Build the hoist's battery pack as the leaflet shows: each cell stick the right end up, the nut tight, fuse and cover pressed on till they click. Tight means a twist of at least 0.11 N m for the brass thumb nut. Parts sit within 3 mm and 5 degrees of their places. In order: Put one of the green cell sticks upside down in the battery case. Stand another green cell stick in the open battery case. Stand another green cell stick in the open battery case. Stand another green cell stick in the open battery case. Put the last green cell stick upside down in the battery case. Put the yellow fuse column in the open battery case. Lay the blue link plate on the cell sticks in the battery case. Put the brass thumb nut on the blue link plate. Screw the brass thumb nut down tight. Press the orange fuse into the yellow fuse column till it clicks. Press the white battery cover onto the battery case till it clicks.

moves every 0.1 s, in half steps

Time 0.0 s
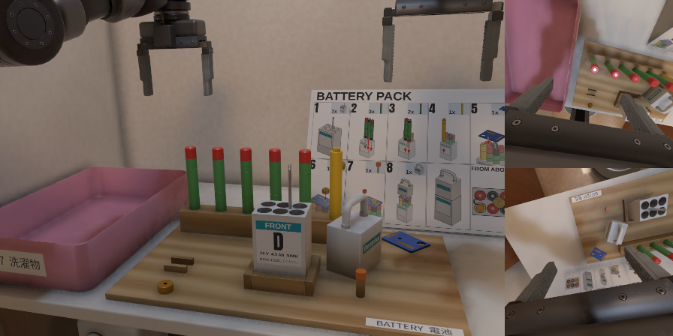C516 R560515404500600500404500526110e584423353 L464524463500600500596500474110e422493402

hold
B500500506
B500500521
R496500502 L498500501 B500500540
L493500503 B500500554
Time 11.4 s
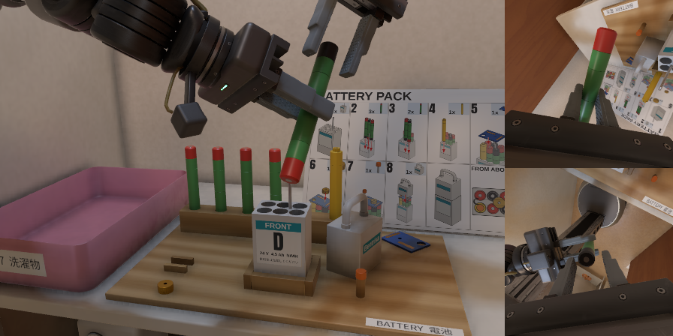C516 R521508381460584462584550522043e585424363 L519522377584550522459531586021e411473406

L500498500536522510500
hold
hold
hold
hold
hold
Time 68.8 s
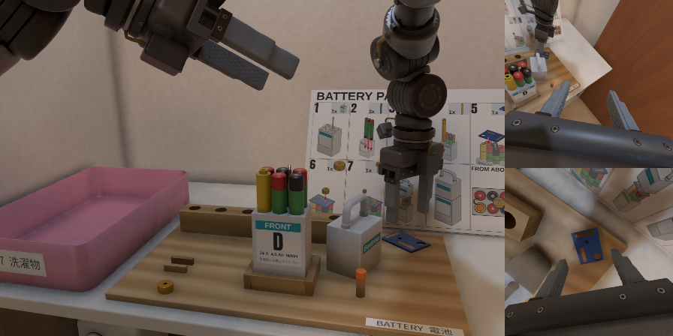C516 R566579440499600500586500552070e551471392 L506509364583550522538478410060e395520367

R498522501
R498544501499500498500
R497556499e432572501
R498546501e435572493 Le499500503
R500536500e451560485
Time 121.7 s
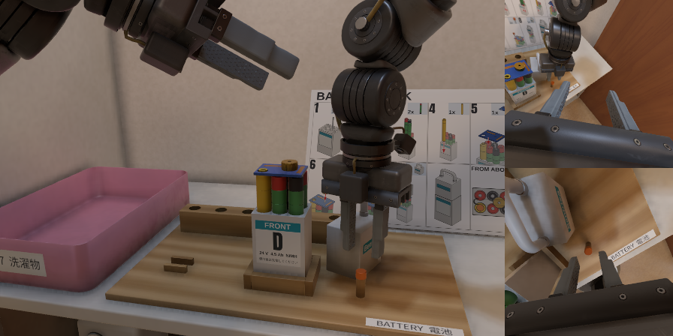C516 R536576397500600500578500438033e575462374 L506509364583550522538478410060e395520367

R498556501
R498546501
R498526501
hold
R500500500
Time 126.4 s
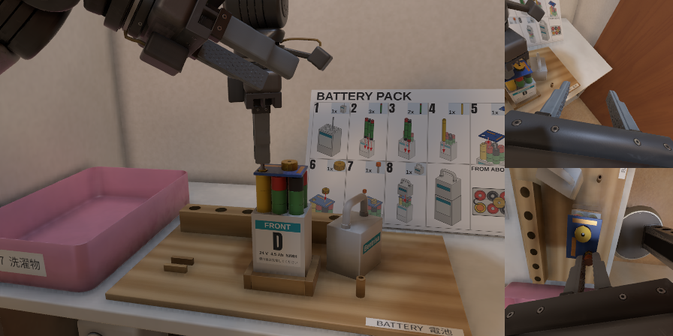C516 R501543410500600500507500400014e553444398 L506509364583550522538478410060e395520368

R500528500
R500530500
hold
R500520500
hold
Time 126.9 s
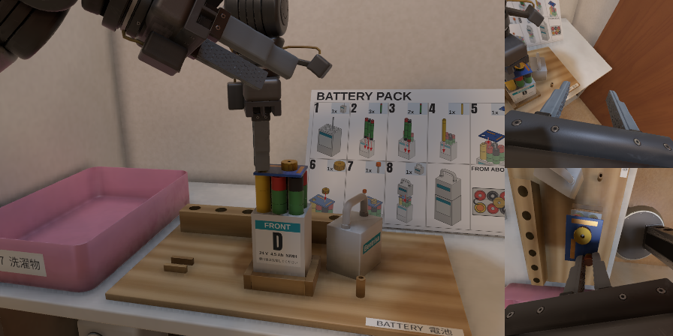C516 R501545410500600501507501400014e553446398 L505509363583550522538478410060e395520368

hold
R502508499
R502498499
R500496500
R500494500
hold
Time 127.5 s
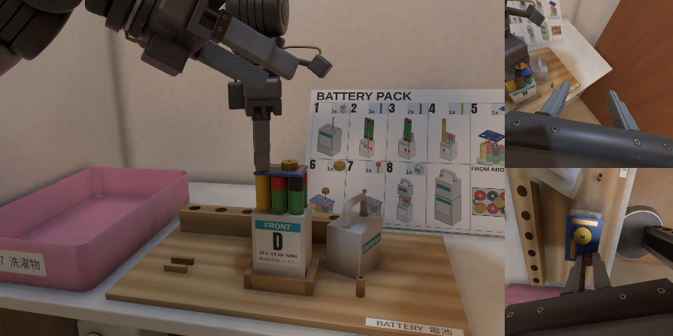C516 R501545410499600500507500400014e553446398 L506509364583550522538478410060e395520368

hold
hold
R500496500500500500540
R499496498500500500540
R499494498500500500540
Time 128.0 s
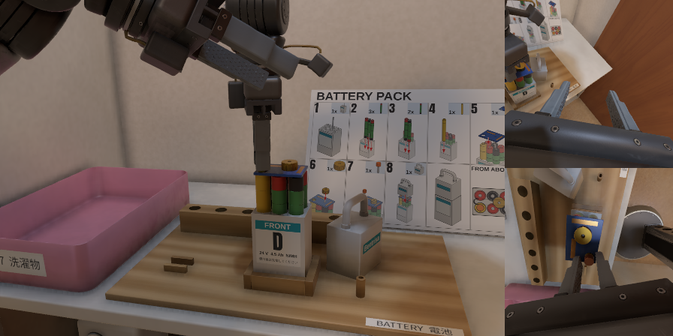C516 R501545410499600500507500400031e553446397 L506509364583550522538478410060e395520368

R499498498500500500540
R500500500499500498540
R500502500499500498534
hold
hold
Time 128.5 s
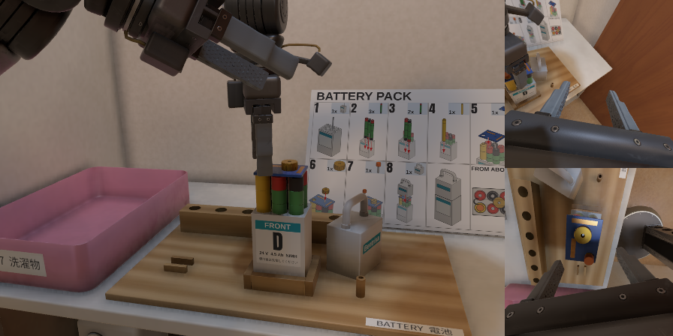C516 R501545410500600500507500400086e553446398 L506509364583550522538478410060e395520368

R500486500
R502460499e504468500
R520446506501488502500e522452490
R551452514500468500500
R583470521500450500500
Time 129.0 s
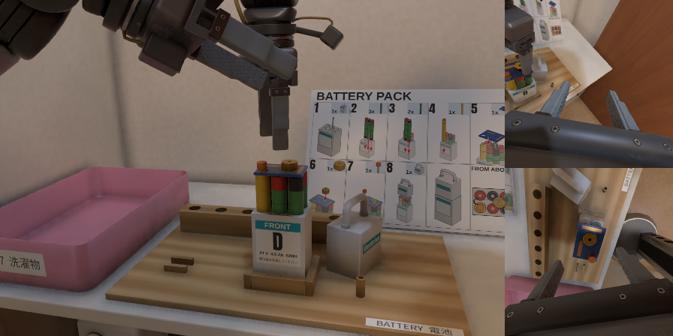C516 R508535412500600500521500402086e557438395 L505509364583550522537478410060e396521367

R601488528500438500500
R609502531500432500500
R610506532500432500500
R599518527500438500500e539498462
R579538523502450499500e523510478 Le496498502
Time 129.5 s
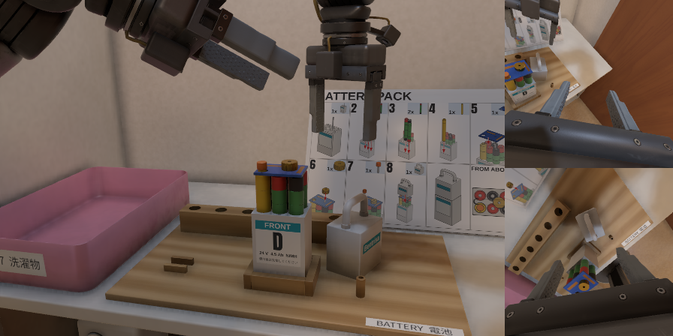C516 R532536418499600500566500425086e571435383 L506509364583550522538478410060e396521367

R551564514502466499500e506532495
R521586508e491548509 Le497498504
R504586500
R498568501
R497540499
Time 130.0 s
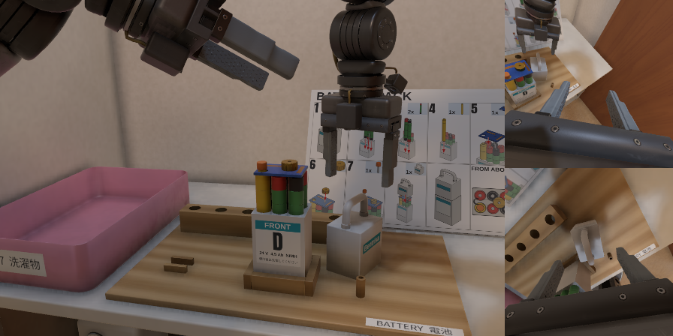C516 R539556420499600500576500435086e570445384 L506509364583550522538478410060e395520367

R497516499
hold
hold
hold
R498520501
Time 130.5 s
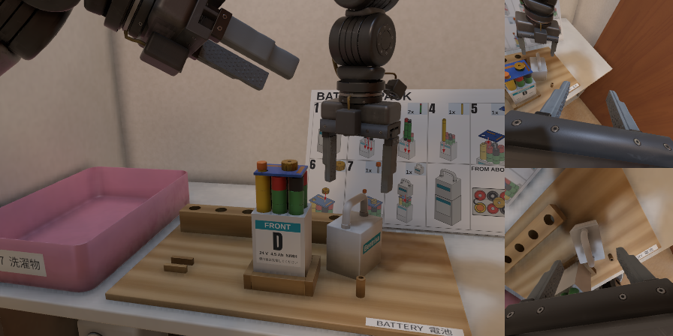C516 R539557420500600500576501435086e569447385 L506509364583550522538478410060e395520367

R498540501499498498500
R498556501
R498558501
R497562499e488554497
R500558500
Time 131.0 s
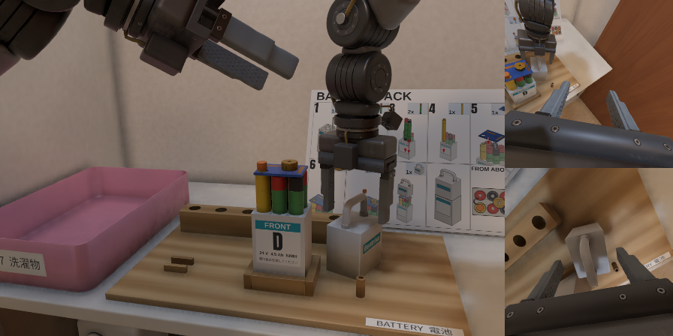C516 R538571420500600500577500436086e565457386 L506509364583550522538478410060e395520367

R500550500500498500500
R498536501
R500520500
hold
hold
hold
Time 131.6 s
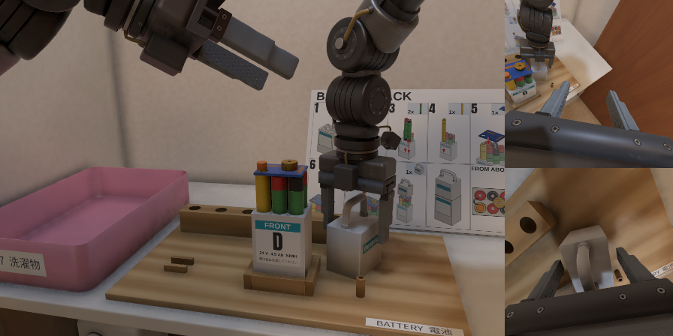C516 R538578420500600500578500437086e563463386 L506509364583550522538478410060e395520367

R498498501500500500460
R498500501500500500460
R498500501500500500460
R499500498500500500460
R499498498500500500460
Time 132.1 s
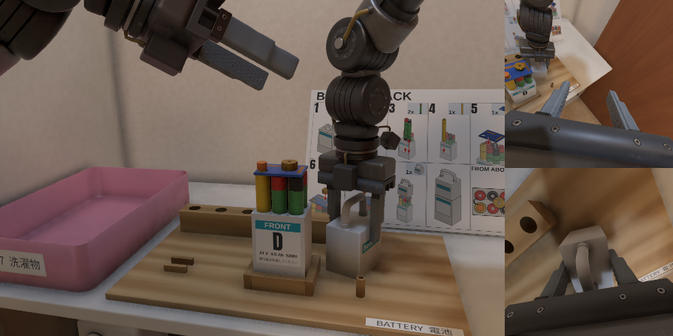C516 R538578420500600500578500437060e563463386 L506509364583550522538478410060e395520367

R500500500500500500490
R500484500500500500490
R500458500500500500490
R500428500500502500500
R500406500500504500500
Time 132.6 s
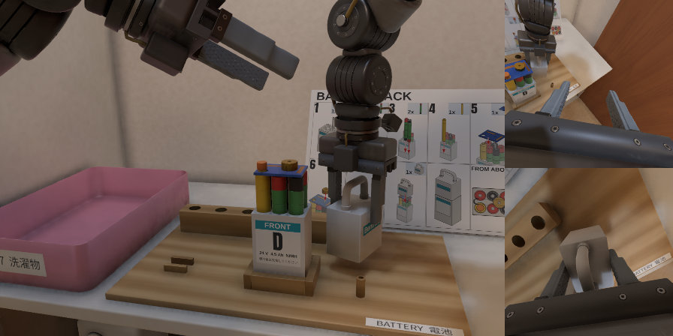C516 R538568420500600500577500436060e566458385 L506509364583550522538478410060e395520367

R500390500500508500500
R500386500500512500500e527430487
R499384498498512501500e525426486
R498384501498512501500e520430486
R497386499498516501500e513434485
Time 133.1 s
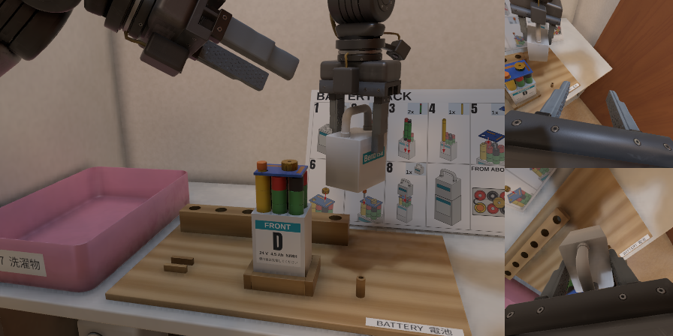C516 R538539421500600500570500429060e573441381 L506509364583550522538478410060e395521367

R492388497500520500500
R474406492500532500500
R449440486497550499500
R429472485497562499500e471486531
R419490483498568501500e459482539
